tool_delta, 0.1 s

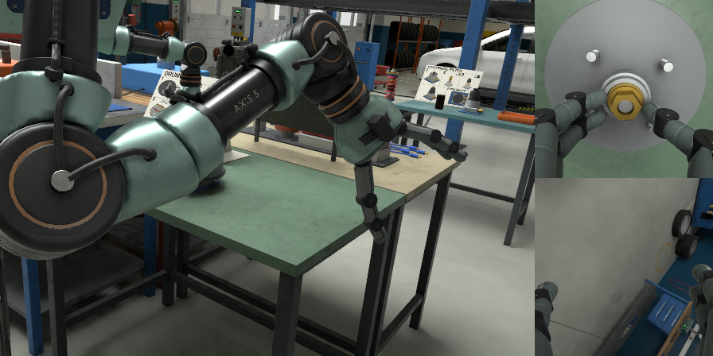R 210 199 604, 69 71 13, 64 -69 35, 126, tips 0 -75 145, 12 74 146, -12 74 147. L -201 346 1387, 0 100 0, 46 0 89, 34, tips 0 26 145, 12 -24 146, -12 -25 147. Base. Camera 490, 3 31 95, 100 -8 0

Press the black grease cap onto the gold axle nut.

R500500500500500500500t500500500i500501500m500500500 L500500488500500500501t500500500i500500500m500499500 B500500500
